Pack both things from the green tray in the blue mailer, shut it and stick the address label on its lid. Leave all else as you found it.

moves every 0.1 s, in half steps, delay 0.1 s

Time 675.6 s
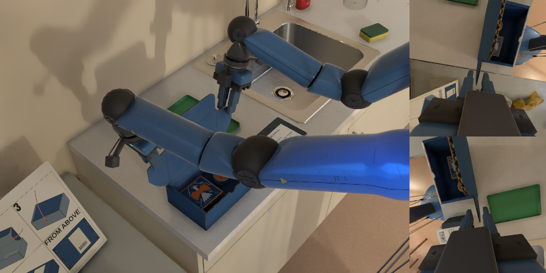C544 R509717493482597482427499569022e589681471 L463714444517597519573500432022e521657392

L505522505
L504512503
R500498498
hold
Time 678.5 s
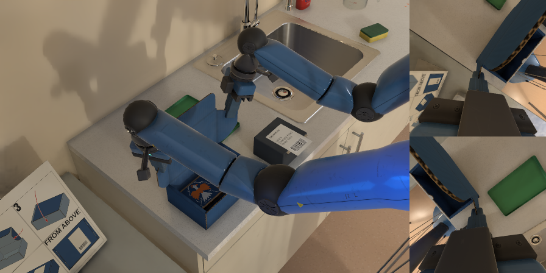C544 R511717489474596493471499596002e596688464 L468717443505596526597501477002e533674386

R504500488502538500500 L512500498500462500500
R504500488502538502500 L512500498502462500500
R504500486502538502500 L513500496502462502500
R504500486502538502500 L514500498504462503500
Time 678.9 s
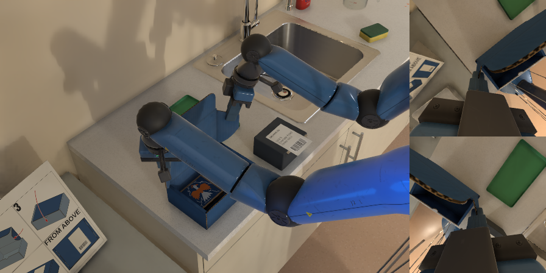C544 R512718486472596502500498600002e599690460 L470717442497596528600502506002e539680384

R504502486503538505500 L514500498504462503500
R502502486503538505500 L514500498504464503500
R502502486503536507500 L514502498506464503500
R504502486505536509500 L514504498510464503500
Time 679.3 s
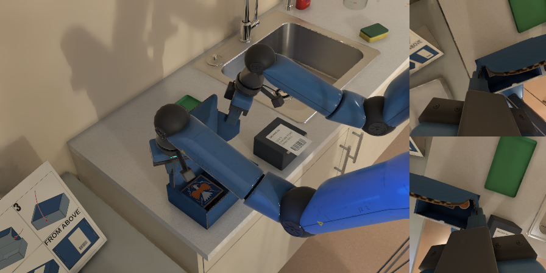C544 R512718483471595512529497596002e601692456 L473718442487595528594503534002e546685382

R505504482506536511500 L517506496511464506500
R505506482508536513500 L519506495513464508500
R507508483508532517500 L519506493515466508500
R509508481509530520500 L519508493519470509500
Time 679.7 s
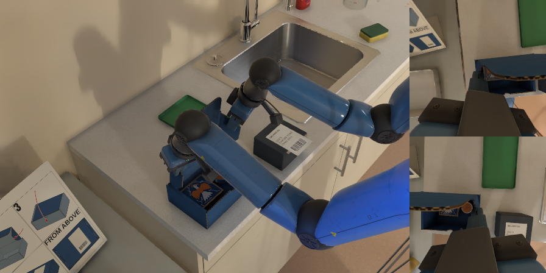C544 R513719479467591524554497584002e607695451 L477719442473591532581503559002e555692377

R509510481511530522500 L520512491521472511500
R511514481513526522500 L520516489524474514500
R513518482519518525500 L520520487526482516500
R517522482522512527500 L518522484527490520500
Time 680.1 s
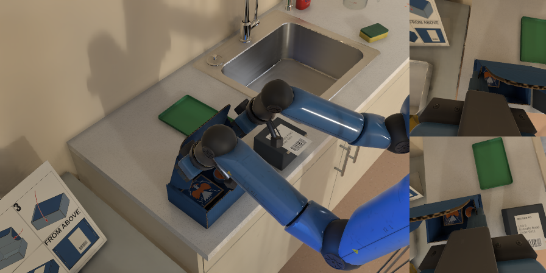C544 R515722475458582540570501572002e617699447 L482722440457581539567500574002e569698368

R518524484524506528500 L518526484527496524500
R516526486526502528500 L517528482527498526500
R516530488526502528500 L514530484527500526500
R514530490527502526500 L512532486527500526500
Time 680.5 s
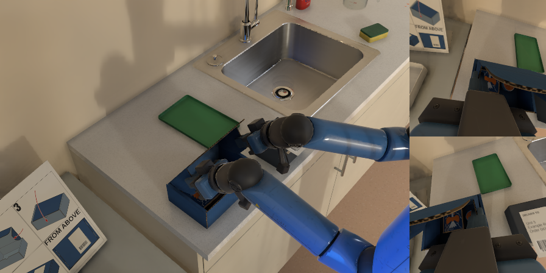C544 R518727471444562555572504570002e632702445 L485727437442562553566497575002e584702356

R511532492527502526500 L512534488527500524500
R511534492527502526500 L510534489527500524500
R509530493523500524500 L507532491523500522500
R505524495519500519500 L505526493520500517500
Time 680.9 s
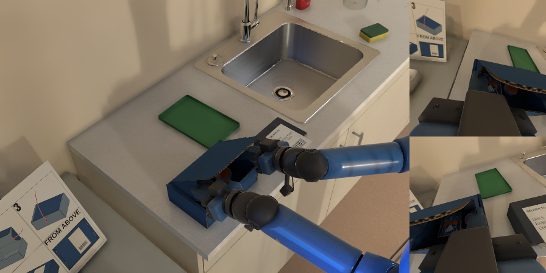C544 R521734469434537565571504570002e638702445 L488733435432537563567496574002e592702350

R502518498512500512500 L503520494512500512500
R500510500505500507500 L501512494505500505500
R500502500
R502496502499502496500 L500500500497500495500
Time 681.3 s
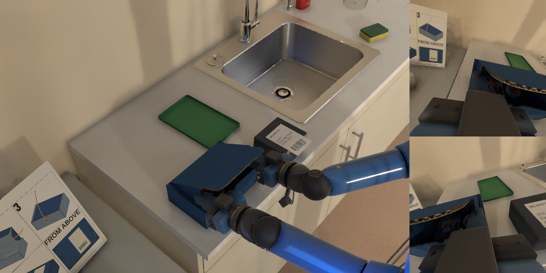C544 R521737468430526567570505571002e638702445 L488736434429526565567496574002e593702349

R501490504494500489500 L500492502491502493500
R499484508490500486500 L498488502486504488500
R497480510484500482500 L495484503482504485500
R496478512483500477500 L493480505478504483500
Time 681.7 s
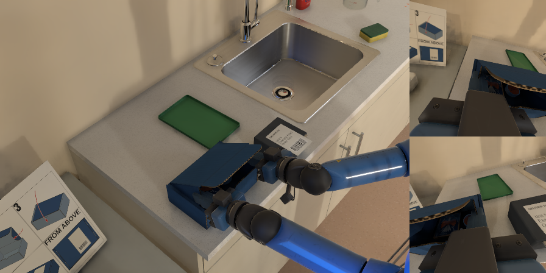C544 R521734469433536564570502572002e638702445 L488734434432536564568498574002e591702350

R495482509486500482500 L493484505482502485500
R495488507492500489516 L493490503490502488516
R497492504497500493500 L496496499495502493500
hold
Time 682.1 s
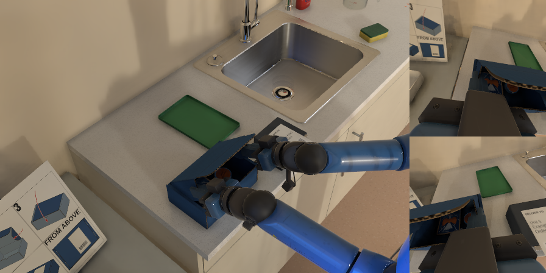C544 R520731470437550559569500573002e636702445 L487730435437549560569500573002e588702352

R502500502
hold
hold
hold
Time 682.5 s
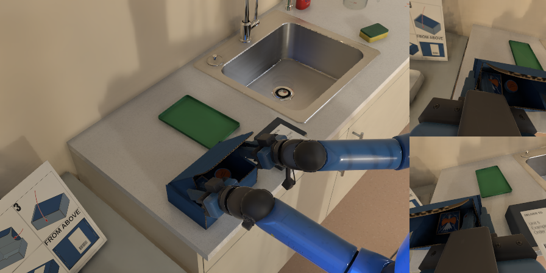C544 R520731471437550560569500572018e636702445 L486730435437550560569500573018e588702352

hold
R512490488 L512490490
R526480477498498500482 L526480477498500500540
R533474479494492497500 L539470471491504505540
R536474487491486493500 L545462470485512508540
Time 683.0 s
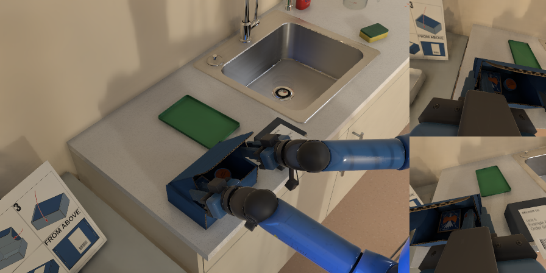C544 R524728468437551558568501573018e641702445 L490728432437551559569501572018e593702349

R534472513487480490500 L550456479480516509540
R527474540485474490500 L552450489478518513540
R500484559483474491500 L551450497476522513540
R470496566483474493500 L546450501474522512527
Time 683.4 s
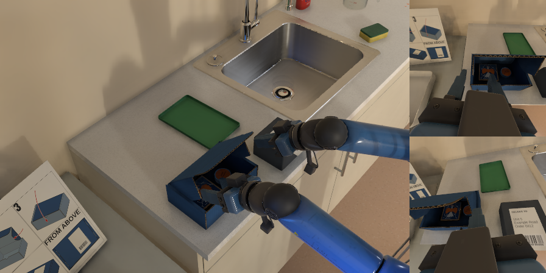C544 R530722472432561541555504584000e647702445 L502717427440555559577518561065e598702344

R444506565485472494500 L539452508474522512500
R429516558485470494500 L532454517476522513500
R424522548482470495500 L522456529476522513500
R426524540482470497500 L512460540476522511500
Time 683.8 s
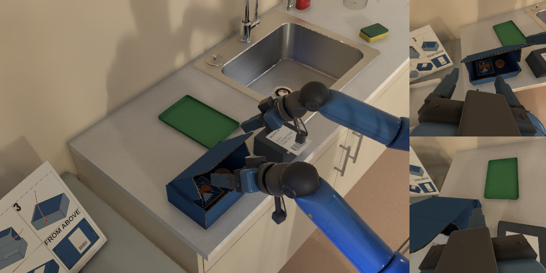C544 R517725486429568518536513592000e630701450 L510707430445561557583536543085e595702346

R426530526482468497500 L507460548476522511500
R427536514482468495500 L504460553474522510500
R429542502482470495500 L502462555474522510500
R434546493482470495500 L500464555476520511500
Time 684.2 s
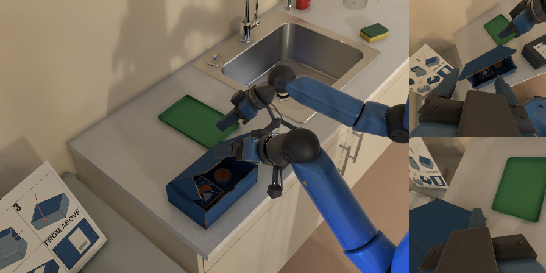C544 R500732491430570491514526596000e610695462 L512698441449567553585549520085e583702359

R446550482482472495500 L498468552476520511500
R459550474482474495500 L497476550477518509500
R476542470486478496500 L494484542481514507500
R492530475490484497500 L496492528487510504500
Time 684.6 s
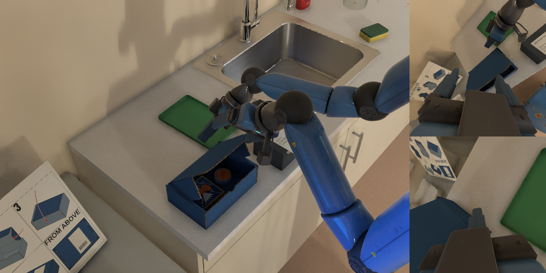C544 R489742488436570468495538592000e595685470 L511692452451573548582557498085e574698374

R499518482 L500496512494506501500
L502496502498502502500
L500498498
hold
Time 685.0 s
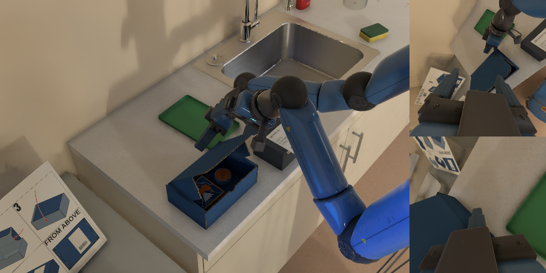C544 R488745485438569463491541591000e593683471 L510691455451574546581558492085e573697376

hold
hold
hold
R500502500 L500502500
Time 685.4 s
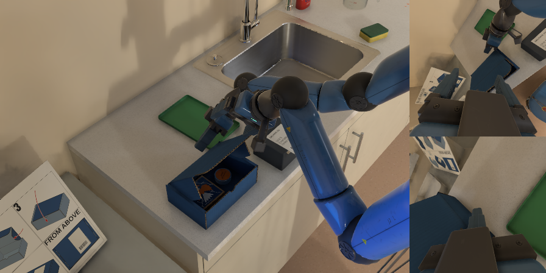C544 R488746485438569463491541591000e593683471 L510691455451574546581558492085e573697376

hold
hold
hold
hold
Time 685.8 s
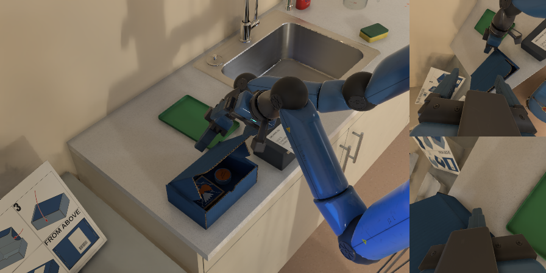C544 R488746485438569463491541591000e593683471 L510691455451574546581558492085e573698376

R505498493500498498500
R512498488
R512500486 L502510500
R510500489 L502522500
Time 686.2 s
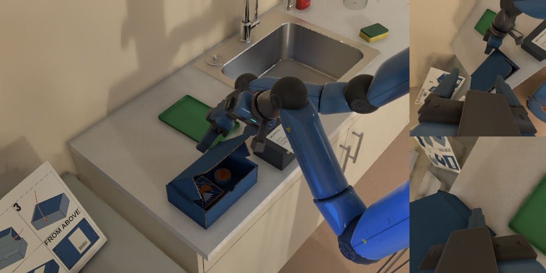C544 R490746483439570462490541591000e595685470 L510692455451574546581558492085e574698375

R507498495 L500526500
L500524500
L502524498
L505526495
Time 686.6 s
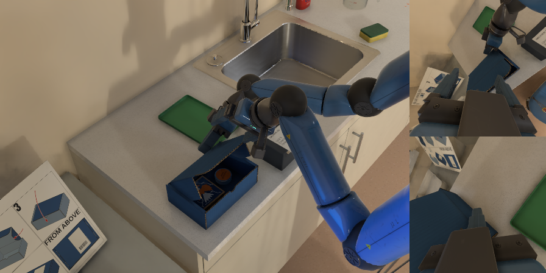C544 R491745482439570462490541591000e596686469 L510698455451574546581558492085e576699372

R500502498 L510530489
L514536486
L516540486502500502500
L514544486505500505500
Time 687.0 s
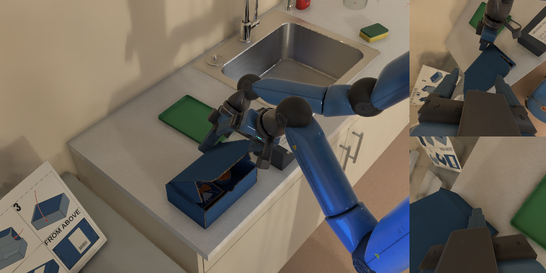C544 R491745482439570462490541591000e596686469 L514704451452575546581558492085e580701366

L512544488507500505500
L509544491507500507500
L505542495509498509500
L500542500510498512500
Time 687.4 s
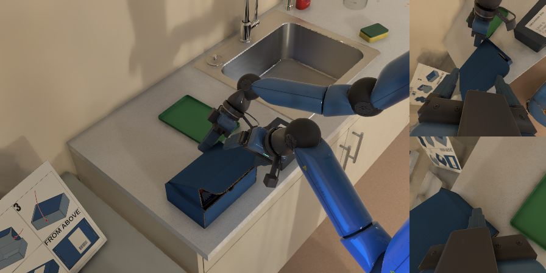C544 R491745483439570463491540591000e596686469 L518713448449571549579561495085e586702356

L495542505510500512500
L488542512509500509500
L481540519503498505500
L479538521498498500500
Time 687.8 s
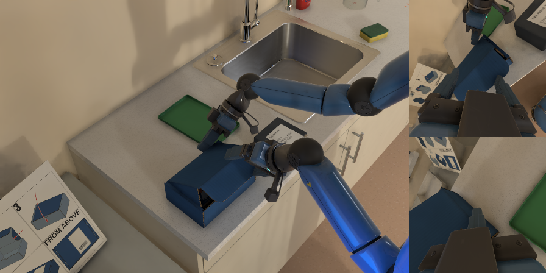C544 R491745483439570463491540591000e596686469 L517723449446567551576564497085e588702353

L479532521497500495500
L479524519497500495500
L486512512
hold
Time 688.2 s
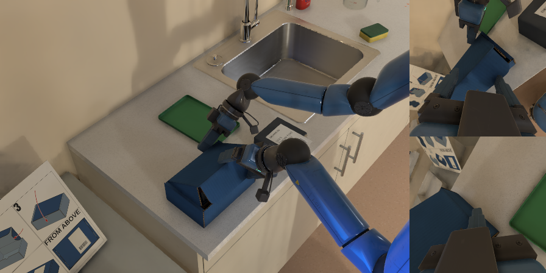C544 R491745483439570463491541591000e596686469 L513728453448570549579562495085e586702357

hold
L491504507498500498500
L484508514493500493500
L481510519491500491500
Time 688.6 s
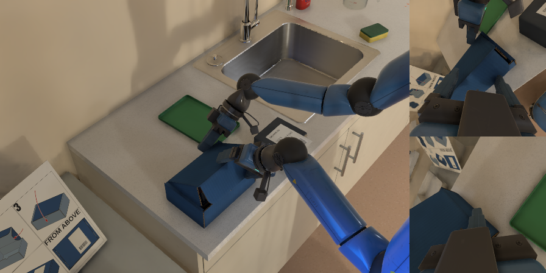C544 R491745483439570463491540591000e596686469 L512729454451573548580559493085e584702360

L481510519491500491500
L486510514491498493500
L488510510493498493500
L493514507493500493500
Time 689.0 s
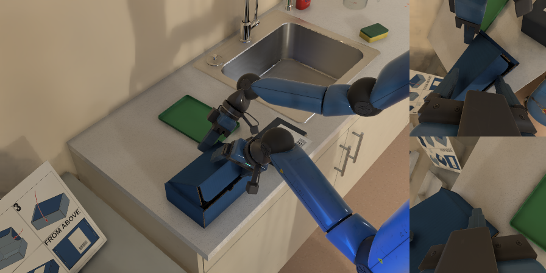C544 R491745483439570462490541591000e596686469 L509732456456579542584553489085e579700367

L495516503493500493500
L495512503493498493500
L495512503493498493500
L496510501493500493500
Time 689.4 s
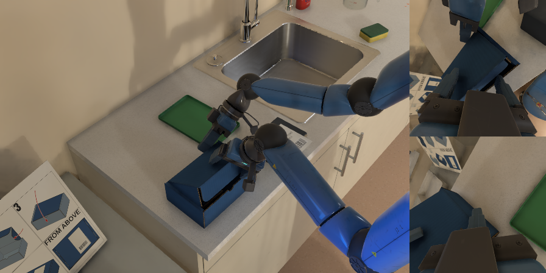C544 R491745483439570463491541591000e596686469 L508734457460584538587547487085e576699370

L496508501493500493500
L496506501493500491500
L496508501493500491500
L496510501492498489500
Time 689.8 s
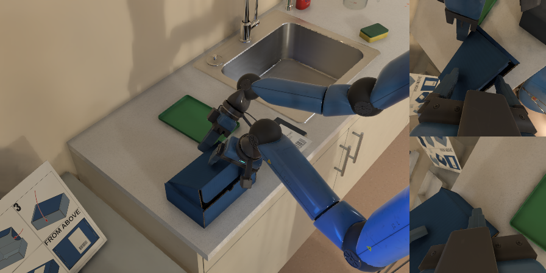C544 R491745483439570463491541591000e596686469 L508735457465587533589542484085e574698373

L498510502490498488500
L498510502488500486500
L500510500486500484500
L502510498484498482500
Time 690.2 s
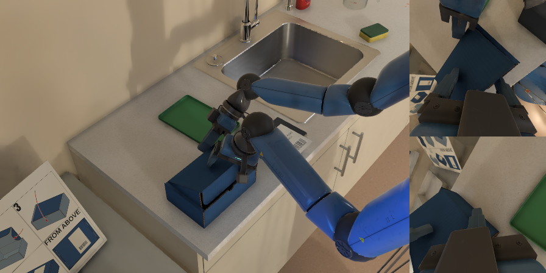C544 R491745483439570462490541591000e596686469 L508736457472593525592533480085e570696378

L502512498485498480500
L503514496483498479500
L505516495483500477500
L505518497483500477500
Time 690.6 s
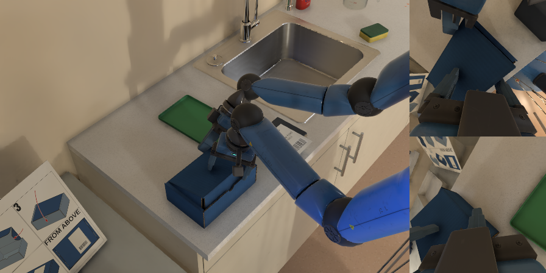C544 R491745482439570462490541591000e596686469 L509738456485598513596518477085e565692385

L503518496481498477500
L500518498483498477500
L500518498485498478500
R502504498 L498516500486498482500
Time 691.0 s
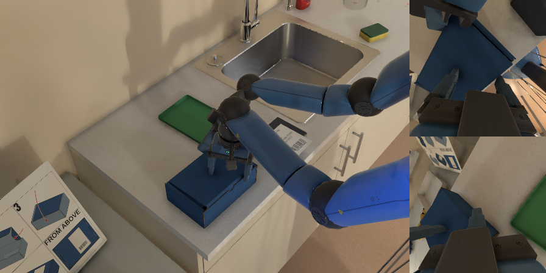C544 R491745482439570463491540591000e596686469 L510741456497600500597502475086e559687392

L498514500490496482500
hold
hold
hold
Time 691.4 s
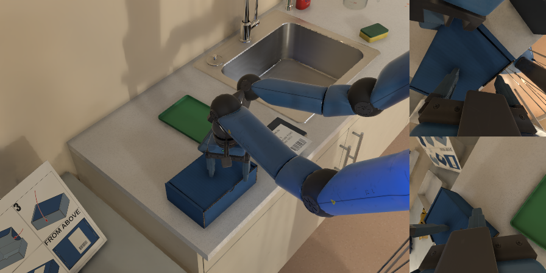C544 R491745482439570462490541591000e596686469 L510742456504600496597495476084e556684395

R496496514502498500540 L498488500
R494488527506498503540 L496472499498500498460
R498472530517496507540 L485466504502510502460
R511462522527492508540 L473472504503522505460
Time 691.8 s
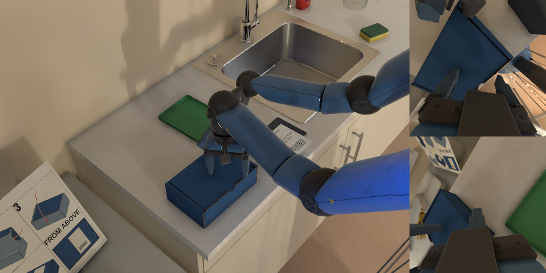C544 R490742487438571466488534593009e596686470 L508737456504600496596496474085e555684395

R533456511533490509540 L463474503507528507500
R552456503535492509529 L453474503509530509460
R565468495535492509500 L447476504508532511460
R574482489535490509500 L445476506508534511460
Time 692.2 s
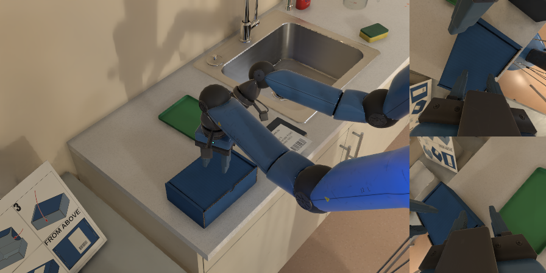C544 R501733488435573481480508598052e610694463 L498732457497600501588503452045e552681396

R579492485535490507500 L444476508509532509460
R583498484536490505500 L448478509507530509469
R585498484536490505500 L461484504505522509500
R587496484536490505500 L475488502505516507500
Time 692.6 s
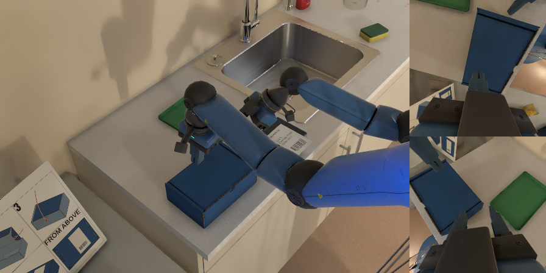C544 R519732486432573496473480594052e630701452 L487727458491599508574512434000e547679396

R589496483536490505500 L488492502
R589496483536490503500
R587496482536490503500
R588494480534490503500
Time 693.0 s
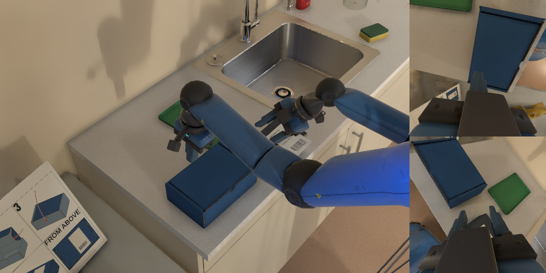C544 R539731482429570510467454582052e651702441 L485726458490599510572514432000e546678396

R590494481534490501500
R587496482536490501500
R581504485536490501500 L500500498
R576514491536490501500
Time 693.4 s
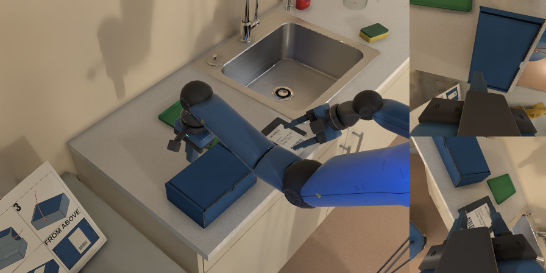C544 R559730478427564523462433564052e674695431 L485726458490599510572514432000e546678396

R569528496536490501500
R563538501535492499500
R546534503526494500500
R530526502518496501500
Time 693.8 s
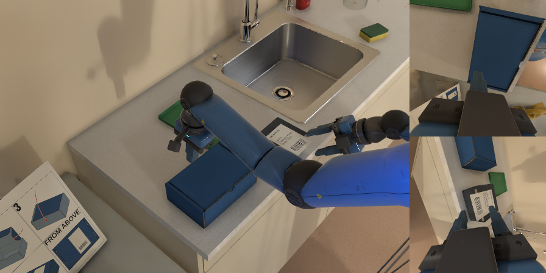C544 R572737478425557533458420543052e686688423 L485726458490599510572514432000e546678396

R516514502
R504504501502500498500
hold
R500500500
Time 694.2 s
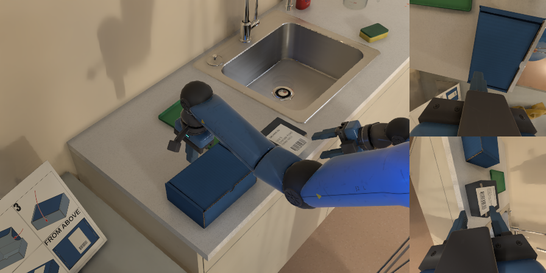C544 R574739478425556535458418539052e687687422 L485726458490599510572514432000e546678396

hold
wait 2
R502498500
hold
hold
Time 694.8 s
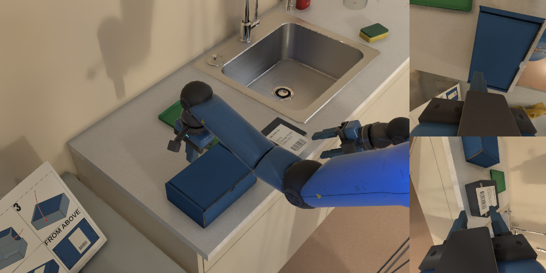C544 R574739479425556535458418539052e687687422 L485726458490599510572514432000e546678396

L502498500
hold
R490500503
R473502506500500502500
R464502511
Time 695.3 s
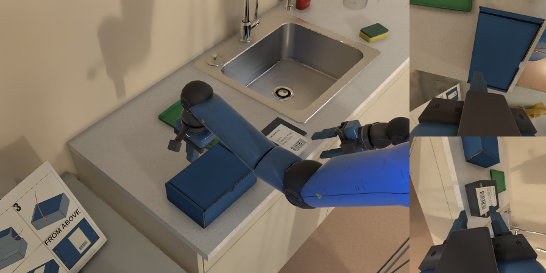C544 R572739479425556535458418539052e685688424 L486726458490599510572514432000e547678396

R462500515
R464500513500498500500
R470500512
R480500509
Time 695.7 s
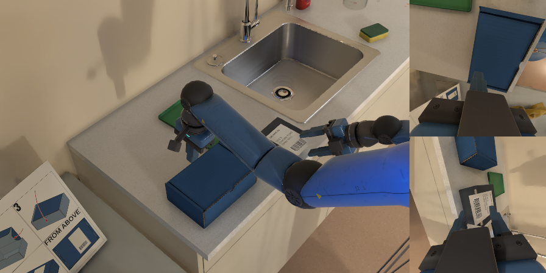C544 R564739482424555535458418539052e679693428 L485726458490599510572514432000e547678396

R491498505
hold
hold
R500500500500500500460
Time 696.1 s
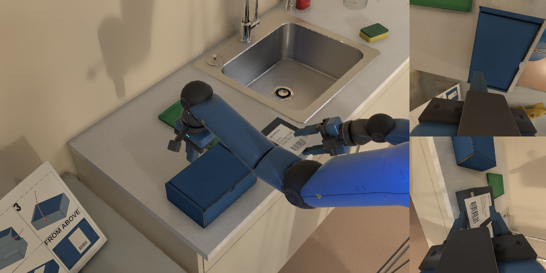C544 R562739483424555534458418539052e678693428 L486726458490599510572514432000e547678396

R500500500500500500460
R500500500500500500460
hold
R500500498500500500460
R495496503502500502470 L500500500
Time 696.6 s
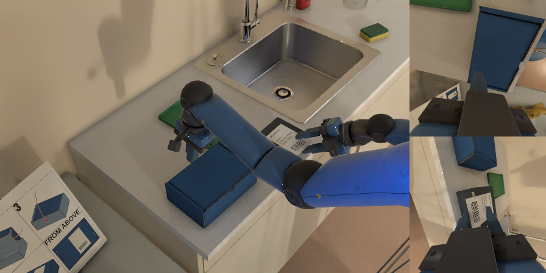C544 R563739482424555534458418539022e678693428 L486726458490599510572514432000e547678396

hold
R500500502
hold
hold
